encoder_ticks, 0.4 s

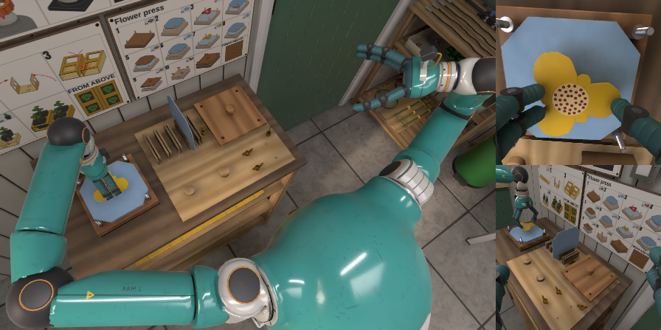R joints 48 86 63 137 -61 81 -68, 317 -218 390, 66 67 -34, 74 -65 15, 126, tips 0 -75 146, 12 74 147, -12 74 147. L joints 119 92 -83 98 -76 89 34, 517 372 98, 0 0 -100, 100 4 0, 61, tips 0 39 145, 12 -39 146, -12 -39 146. Torso joints 350. Base. Camera 83 292 892, 32 -31 -89, -54 -84 10
2595,3023,2767,3605,1351,2970,1272,126,0,-75,146,12,74,147,-12,74,147,3401,3096,1103,3160,1186,3064,2440,61,0,39,145,12,-39,146,-12,-39,146,350,0,0,2048

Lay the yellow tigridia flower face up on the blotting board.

2595,3023,2767,3606,1350,2969,1271,126,0,-75,146,12,74,147,-12,74,147,3393,3097,1083,3174,1179,3032,2444,46,0,37,145,12,-38,146,-12,-37,146,350,0,0,2048
